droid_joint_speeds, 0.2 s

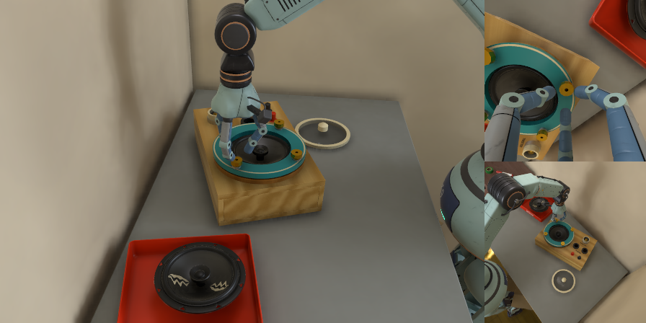R joints -15 37 83 -1 56 -7, 556 154 160, 0 0 -100, 92 40 0, 34, tips 0 -25 147, 21 12 147, -22 13 147. Torso joints 318. Base. Camera 318 918 688, 23 -78 -58, -96 -28 1

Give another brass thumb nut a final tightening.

[-0.04, 0.00, 0.03, -0.03, -0.02, -0.45, 0.76, 0.000, 0.000, 0.000, 0.000, 0.000, 0.000, 0.000, 0.000, 0.000, 0.000, 0.000, 0.000, 0.00]
